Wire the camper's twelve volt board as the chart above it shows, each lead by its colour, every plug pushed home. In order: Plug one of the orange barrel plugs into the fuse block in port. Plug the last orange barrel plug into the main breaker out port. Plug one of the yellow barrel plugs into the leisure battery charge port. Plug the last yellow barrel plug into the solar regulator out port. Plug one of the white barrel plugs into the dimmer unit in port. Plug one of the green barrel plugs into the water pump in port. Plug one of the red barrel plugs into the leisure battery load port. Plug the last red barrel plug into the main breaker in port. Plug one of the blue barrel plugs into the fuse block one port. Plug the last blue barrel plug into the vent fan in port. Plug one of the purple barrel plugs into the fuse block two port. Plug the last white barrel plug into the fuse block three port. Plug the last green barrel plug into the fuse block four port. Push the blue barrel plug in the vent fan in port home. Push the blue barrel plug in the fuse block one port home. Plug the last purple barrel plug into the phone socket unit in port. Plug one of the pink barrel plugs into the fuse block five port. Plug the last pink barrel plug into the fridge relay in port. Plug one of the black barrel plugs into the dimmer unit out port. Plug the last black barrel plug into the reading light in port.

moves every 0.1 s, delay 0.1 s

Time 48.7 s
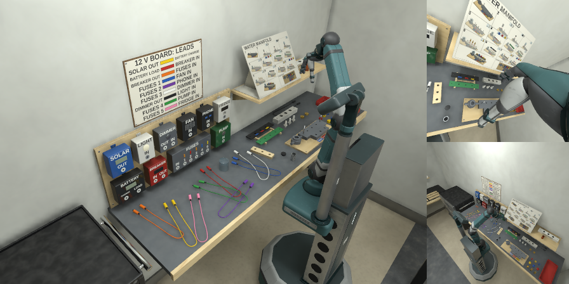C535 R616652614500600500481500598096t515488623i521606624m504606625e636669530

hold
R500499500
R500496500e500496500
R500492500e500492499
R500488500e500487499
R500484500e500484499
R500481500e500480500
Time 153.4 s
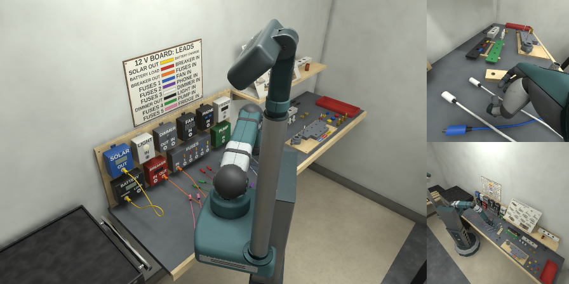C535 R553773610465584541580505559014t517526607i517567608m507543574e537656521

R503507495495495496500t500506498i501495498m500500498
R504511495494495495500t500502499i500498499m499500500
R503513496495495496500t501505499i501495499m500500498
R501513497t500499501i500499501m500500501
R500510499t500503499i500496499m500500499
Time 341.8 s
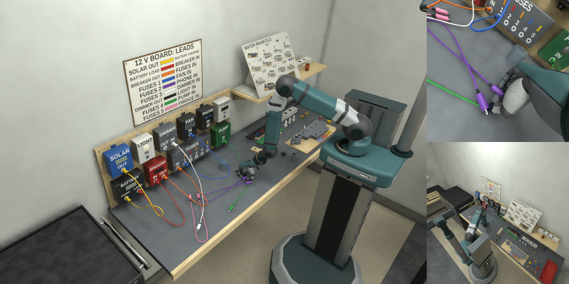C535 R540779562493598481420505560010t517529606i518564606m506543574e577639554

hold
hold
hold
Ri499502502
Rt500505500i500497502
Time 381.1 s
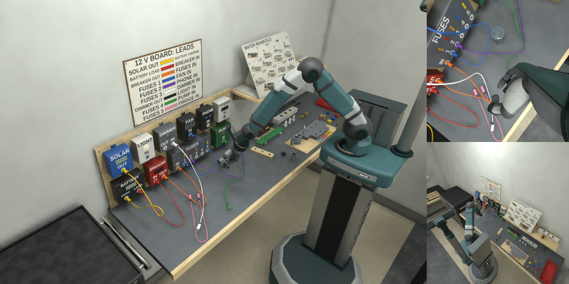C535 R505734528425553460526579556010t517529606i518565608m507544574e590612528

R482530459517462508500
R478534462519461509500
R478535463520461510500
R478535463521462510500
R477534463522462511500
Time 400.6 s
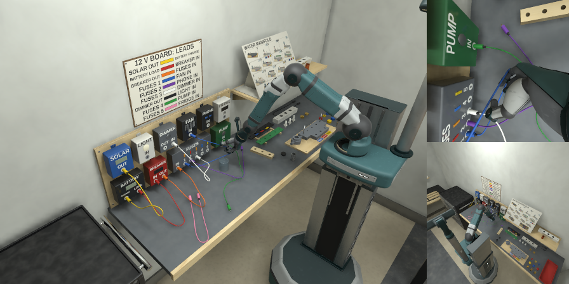C535 R510750593411544504543584532024t516519606i517572608m506544574e585628558

Ri499507499
hold
Rt501500500i499507500
R504501499499500499500t501504500i500498501
R504500494499499498500i501496500
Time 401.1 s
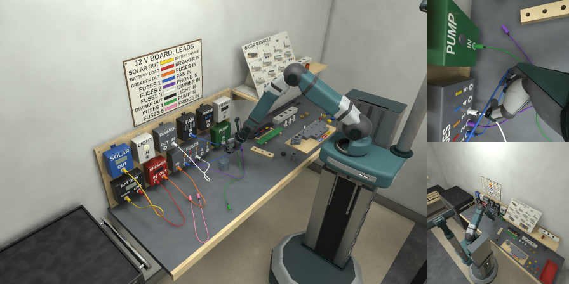C535 R511750593411545504544584532021t517521606i517571608m506544574e585628558

R504498487498498496500i501495500
R504496478497497494500t500504500i500496500
R504495471496497493500t500503500
R503496468495498492500t500503500
R502498467494499492500t501503500
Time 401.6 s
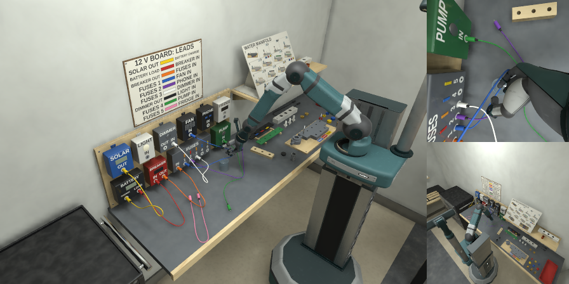C535 R513749580416555497552581528013t517526606i517565608m506544574e586623553

R500500467495499492500t500501499i500497499
R499500467495499493500t501506498i502491497m500500497
R497500467496499494500t500501500i500498500m499500500
R495501467497499494500i499504501m500500501
R493502467497498495500m500500502
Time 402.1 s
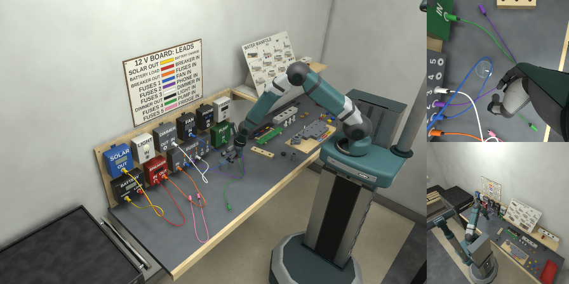C535 R512749564423563492560576523009t517529606i518562607m506543573e584622544

R492502467498498496500
R491501468498497497500
R490501469499497498500
R492502475499498499500
R494501481499499499500
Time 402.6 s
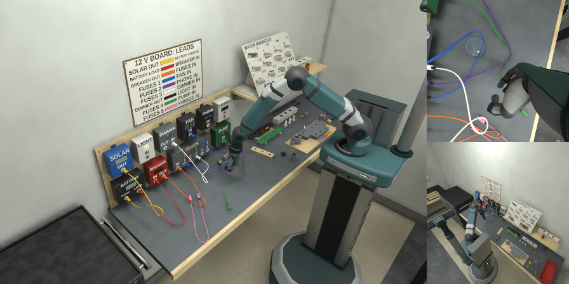C535 R508751549427567487563574523011t517529606i517566608m506543574e581624537

R497500490
R499500496500499500500
hold
hold
R502498505502496502500t500497500i500503500
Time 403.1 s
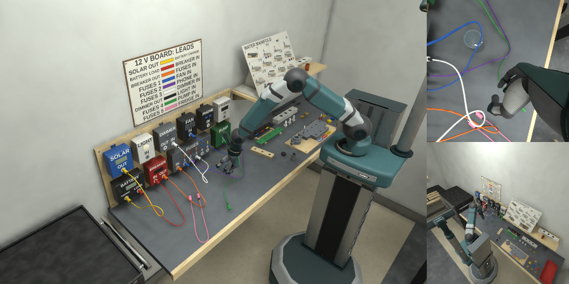C535 R507751546427567486563574524011t517529606i517566608m506544574e581624535

R505495512504489504500
R510490523508480508500i500502500
R513486532514471511500
R515485540520466512500
R515487544525464511500
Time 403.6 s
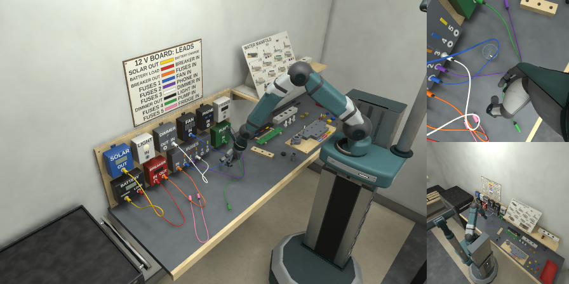C535 R513744560428561466529571564015t517526606i517569608m506544574e587618543

R512493544527466509500
R507499542527470507500
R503506539527474505500
R501509537526477503500
R500510535526479502500
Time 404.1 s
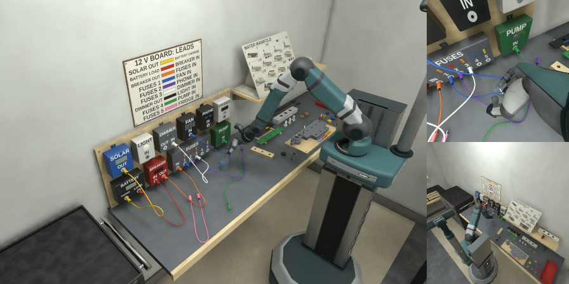C535 R516746579440571464486535592015t517526606i517569608m506544574e589621554

R500508533525481501500
R500506525520486500500
R500505517514491500500
R500502509507495500500
R501501503
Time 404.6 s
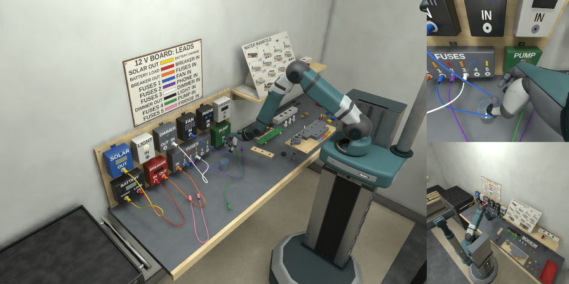C535 R516749590447581475464506593015t517526606i517569608m506544574e588626560

R501500501500500500500
R501500500
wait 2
R497504498
R494508497500499500500
R492512496500498500500
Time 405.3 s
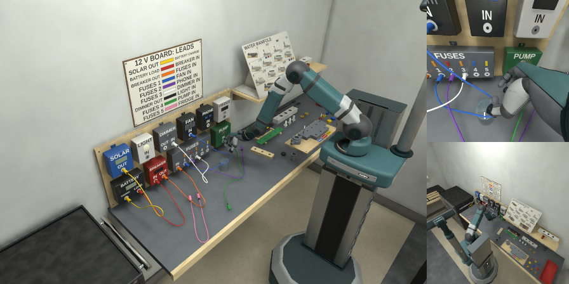C535 R515750590447581474464506593015t517526606i517569608m506544574e587628561

R491513495
R492512495500498500500
R493510496
hold
R499502500
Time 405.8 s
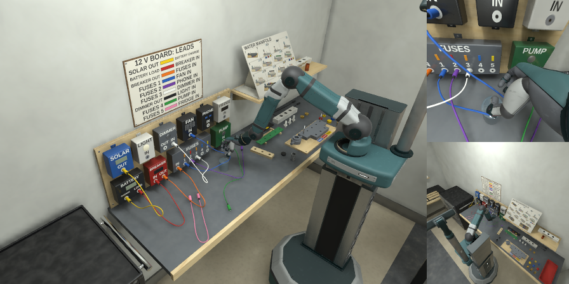C535 R511756588448581473462506592015t517526606i517569608m506544574e583633560

hold
hold
Rt500505500i500495500
hold
Ri500495500
Ri500495500
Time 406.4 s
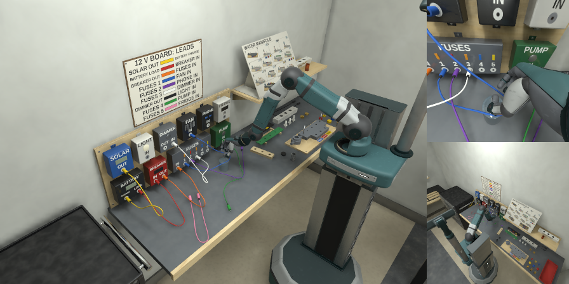C535 R511756588448581473462506592009t517530606i518564608m506544574e583633561

Rt500501500i500495500
Rt500502500i500495500
Rt500503500i501495500
Rt500503500i501495500
Rt500503500i500495500
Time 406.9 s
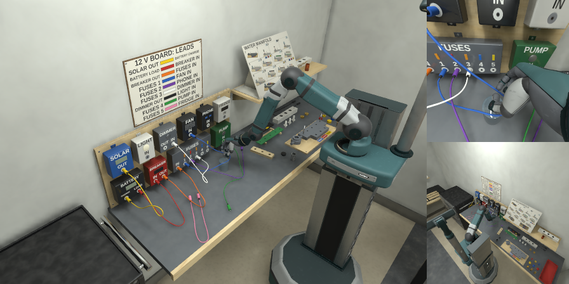C535 R511756588448581473462506592001t517534606i519556608m506544574e583633560

Rt500503500i500495500
Rt500503500i500495499
Rt500503500i501495499
Rt500504500i501495498
Rt500505500i501495498
Rt500502499i500497498
Rt501504497i501494496m500500498
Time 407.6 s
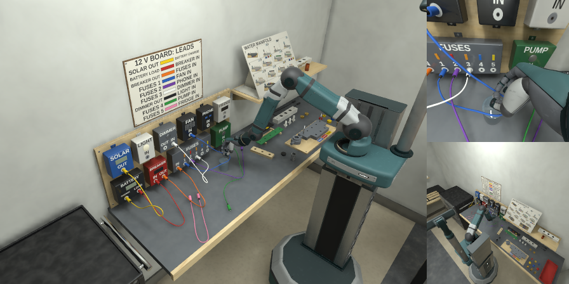C535 R511756588448581473462506592000t518537606i519551608m506544572e583633560

Rt501507495i502492494m500500497
Rt501508495i502491494m500500497
R500499499t501508496m500500497
R502497495497502501500m500500497
R504494490493505501500m500500497
R507490482488508502500m500500497
R508487475485511502500m500500497
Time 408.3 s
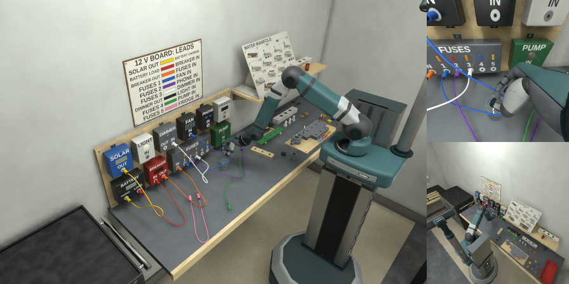C535 R513753582443576468470517594000t518537606i519551608m507544567e584630558

R506487471483512502500m500500497
R503489469482513502500m500500497
R500492468482513502500
R498493468482513501500m500501498
R495493467482513500500
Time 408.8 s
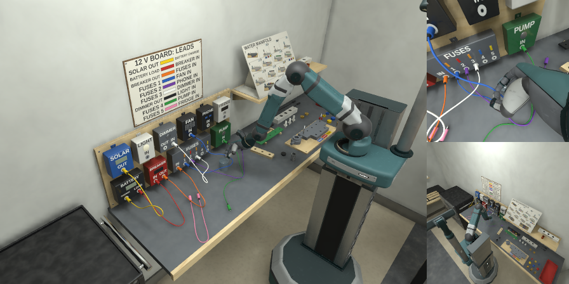C535 R514748568433563461489543590000t518537606i519551608m507544564e586622550

R492493467483512500500
R489493468484512499500
R486494469485512498500
R484494470485512498500
R484494471486512498500
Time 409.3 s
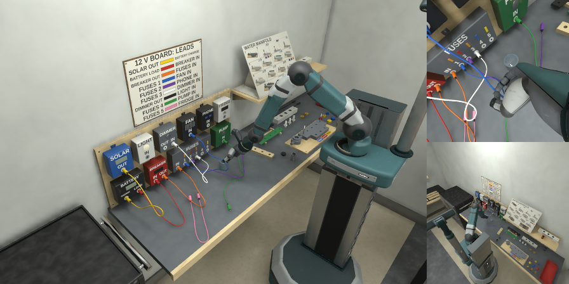C535 R506743550424552461511569571000t518537606i519551608m507545563e585620540

R487495477489510498500
R491497484493507499500
R495498491496503499500
hold
hold
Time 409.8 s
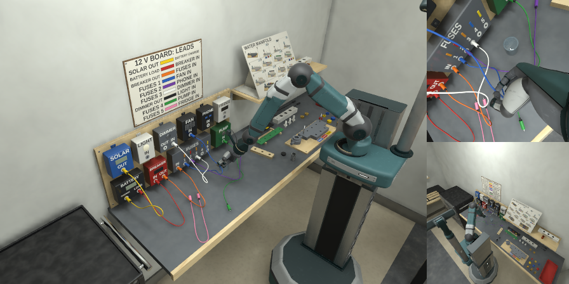C535 R503742545422550463518575563000t518537606i519551608m507545563e584619536

hold
Rt501506497i501494496
Rt500500499i500503499m500498503
Rt500494502i499512500m500500506
Rt500491501i498514500m500499507
Rt500491501i498512500
Rt500496499i499505500m500500506
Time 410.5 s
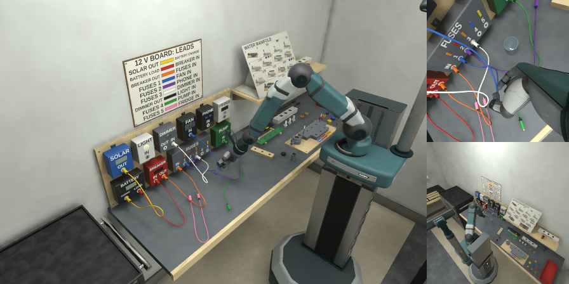C535 R503742545422550463518575563008t517531607i518563608m507543570e584619536

hold
hold
R502499501
R505497503500501501500
R510493505
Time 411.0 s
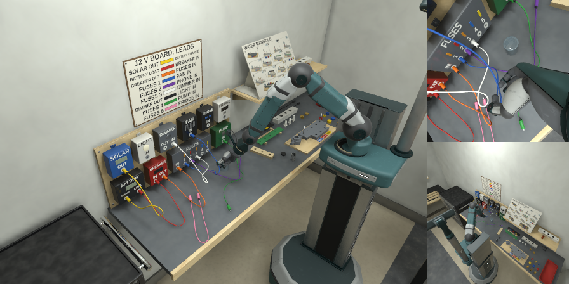C535 R503742545422550463518575563012t518528606i517566608m507544574e585619536

R515490507500502500500
R516490507
R513492506500502500500
R508495504
hold
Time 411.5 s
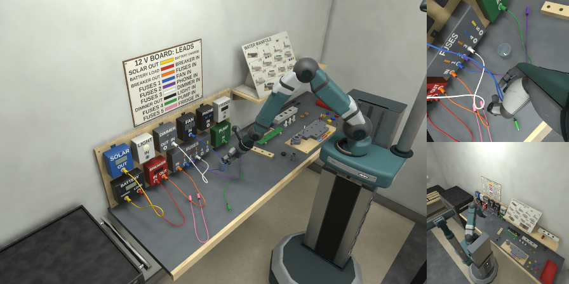C535 R511737548420549466520575563012t518528606i517566608m507544574e590614537

hold
hold
R503499504502498499500
R508499509504496498500
R514499516507493497500
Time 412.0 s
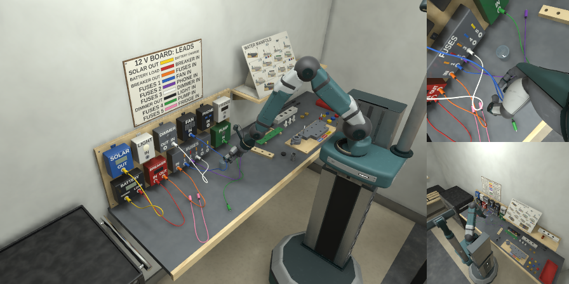C535 R513737551423552464518573566012t518528606i517566608m507544574e591613538

R518499521509490496500
R519499523510489496500
R519499522509490496500
R516500518507492496500
R511500513505494497500
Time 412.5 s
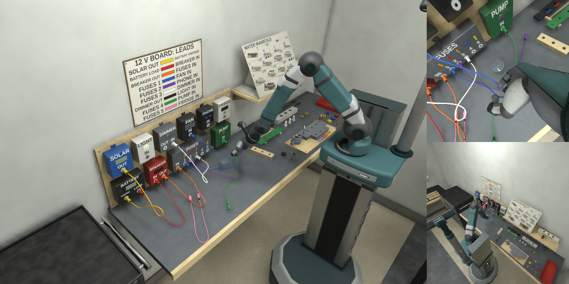C535 R522737560433562461511561578012t518528606i517566608m507544574e595610544

R505500507
hold
hold
hold
hold
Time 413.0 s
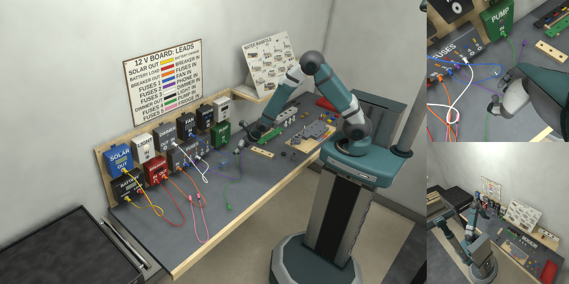C535 R523737562434564460510559580012t518528606i517566608m507544574e596610545

hold
hold
hold
hold
hold
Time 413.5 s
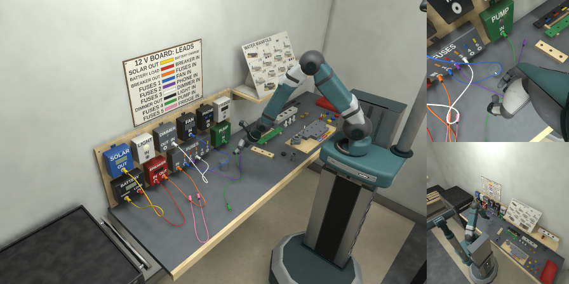C535 R523737562434564460510559580012t518528606i517566608m507544574e596610545

hold
hold
hold
R500500500500499500500i500499500
R499502497502496500500
R498506492504491499500
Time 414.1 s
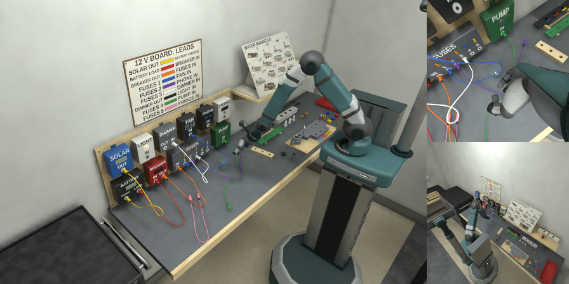C535 R523738561436565459506558581011t518528606i517566608m507544574e595610544

R496512484508483498500
R495518477512475497500
R493523471516468497500
R492525467518463497500
R491526465519462498500
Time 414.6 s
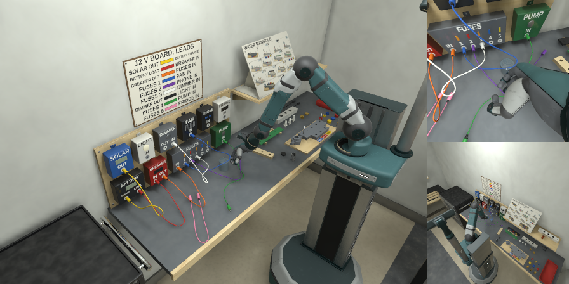C535 R521748549461578451469539587011t518528606i517565608m507544574e588617541

R491526464519461498500
R491526464519461498500
R490526464519462499500
R491526464519462500500
R491525465519462500500
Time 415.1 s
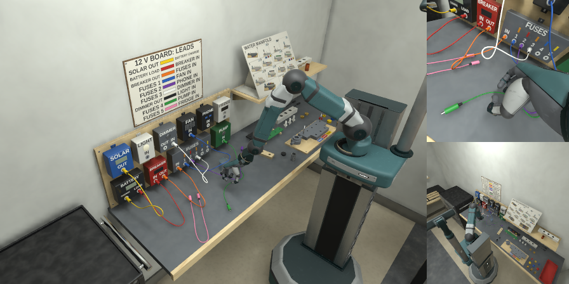C535 R517763532495594467417515554011t518528606i517565608m507544574e578628533

R492523467518465501500
R494519472515471501500
R496514479510479501500
R497508486506487501500
R499504493503494500500
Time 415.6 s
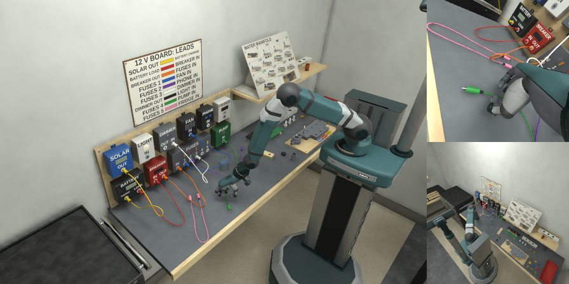C535 R515772520505599491401506512011t518528606i517565608m507544574e573636525

hold
hold
hold
R502502493500499500500
R503505485500497500500
R505510478500496500500
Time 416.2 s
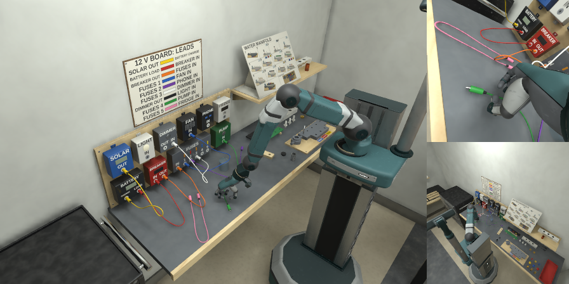C535 R515773518505600492401506509011t518528606i517565608m507544574e572637523

R506514477500495501500
R504515484
R502514493500499500500
R501508498
hold
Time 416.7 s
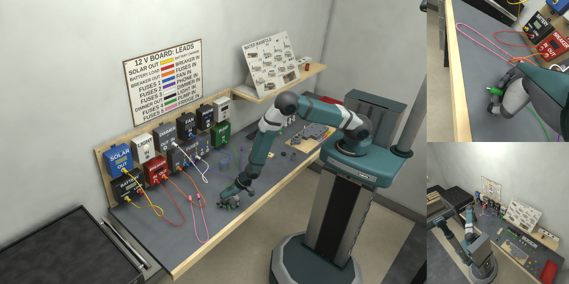C535 R517779510505600492400505504011t518528606i518565607m507544574e570642519

hold
Rt500505500i500496501
hold
R501503500i500496501
Rt500502500i500496501
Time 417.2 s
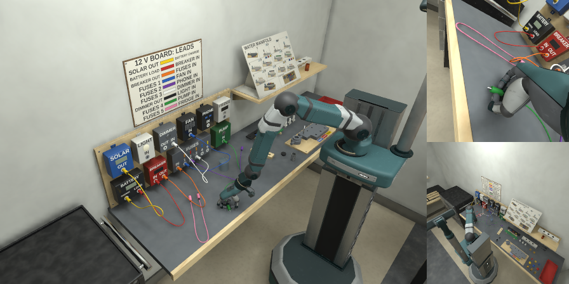C535 R517779510505600492400505504005t518533606i518562607m507544574e570642519

Ri500496501
Rt500498499i500500501
R502503500t501503497i501496497m500500498
Rt501510495i502491495m500500497
Rt502514493i503488493m500500497
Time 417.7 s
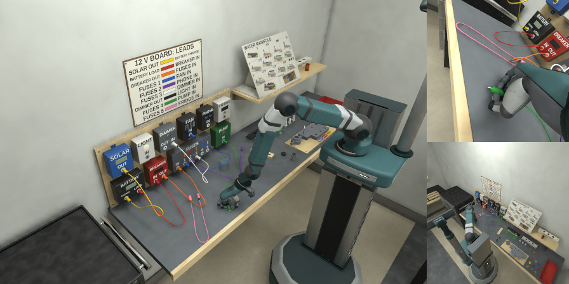C535 R517780510505600492400505504002t518534605i519558606m507544572e570642519

R499500503498504500500t501512494i502489495m500500497
R497499506495508501500t501513494i501488494m500500497
R493496511491516502500i500487494m500500497
R489493516487523503500m500500497
R486494521483528505500t502513493m500500497
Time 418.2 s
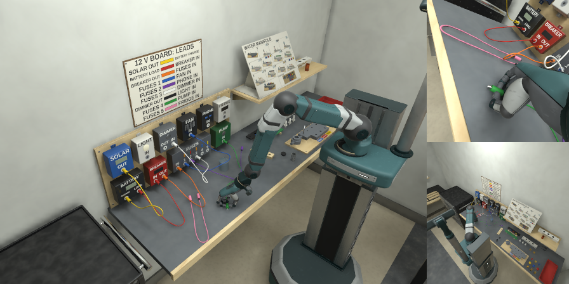C535 R513778515497597475405505530001t518535605i519558607m507544567e570642522

R484497524481530508500
R484502525481528509500m500500497
R485505523484524510500
R490506518488517508500
R494505512492510505500m500501498
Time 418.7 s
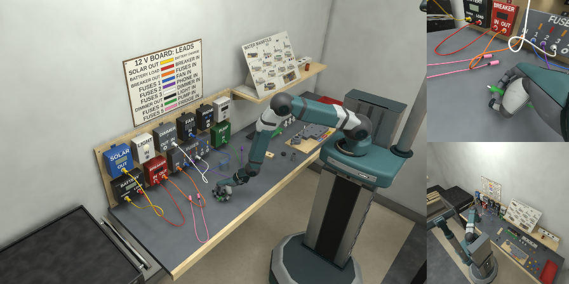C535 R505778524470585456423506564001t519535606i519558607m507544564e568649530

R497502507497505503500
hold
R500501500500500500500
hold
hold
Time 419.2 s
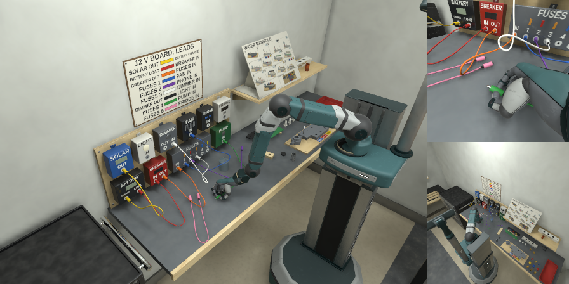C535 R504779526466583455426506567001t520535606i519558607m507545563e568650531

hold
Rt500508496i501492496
Rt500501500i500499500
Rt500498500i500502500
Rt500496501i500504500
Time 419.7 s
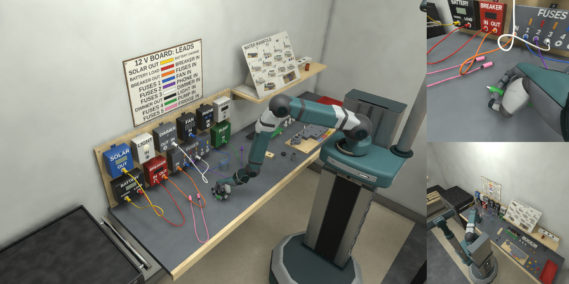C535 R504779526466583455426506567004t519533606i519560607m507545563e568650531

Rt500494501i500506500m500499502
Rt499494501i499506500m500499506
Rt498498499m500500507
Rt498500499i499501500m500500506
Ri499500501m499500506
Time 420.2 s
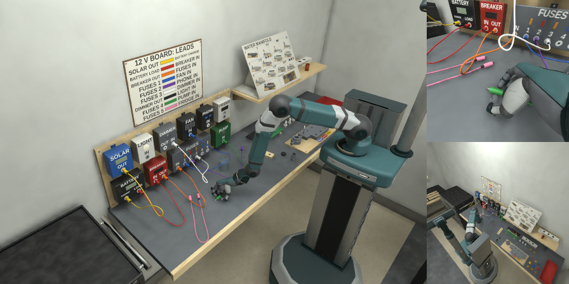C535 R504779526466583455426506567012t518528606i518566607m507544570e568650531

hold
hold
Ri499500500
Rm500500502
Ri499501500
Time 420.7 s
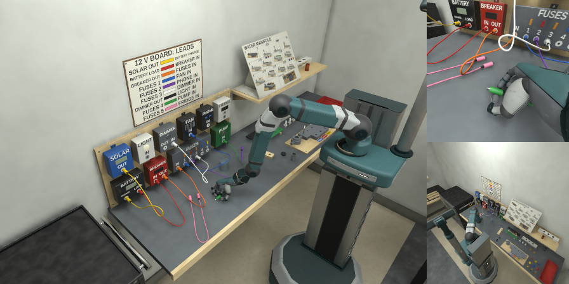C535 R504779526466583455426506567011t517528606i517565608m506544573e568650531

hold
hold
R502503502
R503505503500501500500m501500501
hold
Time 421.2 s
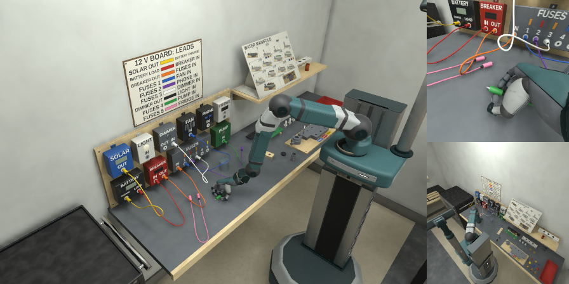C535 R505779526466583456426505567011t517528606i518565607m506543574e568650531

R502504501
Rm500500501
hold
Ri499501502
Rt500505500i500497501m499500500
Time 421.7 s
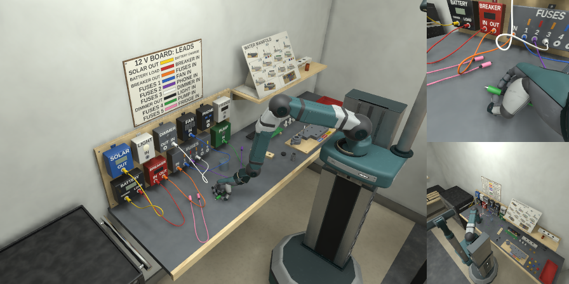C535 R505779527465583456426505567010t517528606i518565607m507543575e568650531

Ri500496501
Ri500496501
Rt500502500i500496501
Rt500497500i500496501
Ri500496501
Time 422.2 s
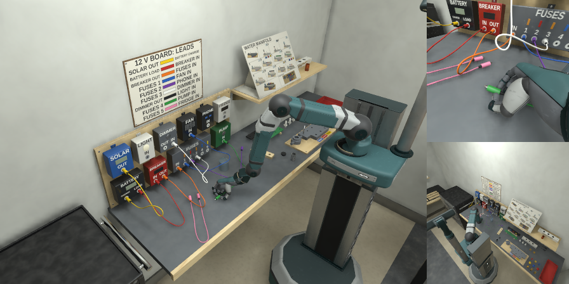C535 R505779527465583456426505567004t517532606i518560607m506543575e568650531

Ri500498501
Rt501505499i501498499m500500499
Rt501512496i501493496m500500497
Rt501516492i502488493
R500500499t501515492i502488493m500500497
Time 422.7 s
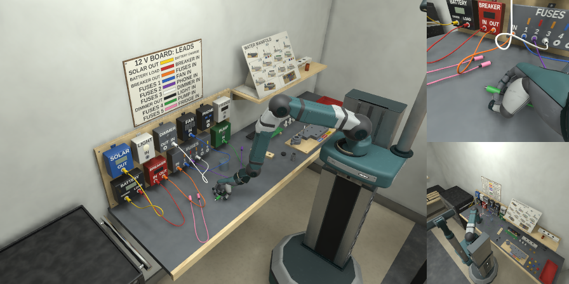C535 R505779527466583456426505567001t518534606i519557606m506543572e568651531

R500494499m500500497
R500487499i502487493m500500497
R500482499t502509495i499491495m500500497
R500484500t502505497i499494497m500500497
R500491500t501505498m500500497
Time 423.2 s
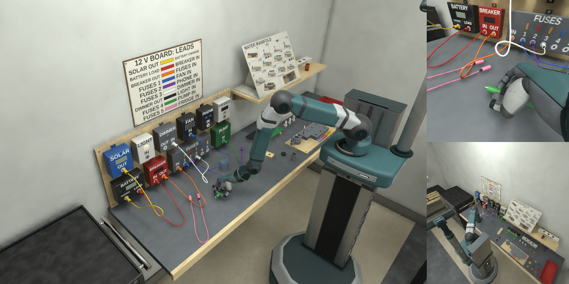C535 R505772527466583456426506567001t518534606i519558607m506543567e569645531

Rm500500497
Rm500500497
hold
R501499501499501500500m500501498
R504495504498503499500
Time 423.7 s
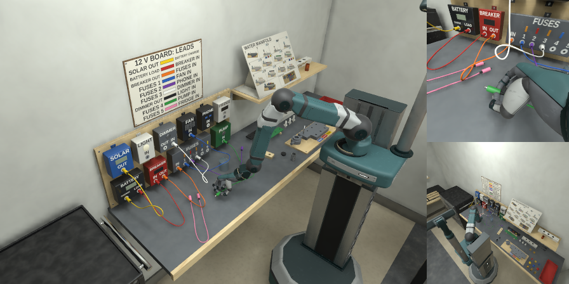C535 R505772527466583455427506568001t517534606i519558607m506544563e570644531

R509488509495507499500
R517478516491513498500
R525470524487518497500
R529464530484523496500t499507497i501493497m500501500
R529461535481528495500t500508496i502492496
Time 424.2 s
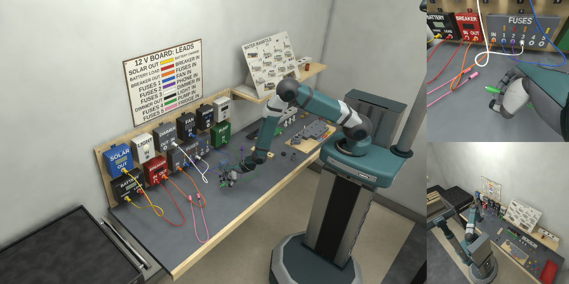C535 R516757538455574451452526584002t516534606i519558607m506545563e577630536

R524462540479533495500t500510495i502490495
R518465544477536495500t501511494i502489494
R511469547477538496500t501513493i502488493
R505473549477539496500t502514492i503487492
R498476550479539497500
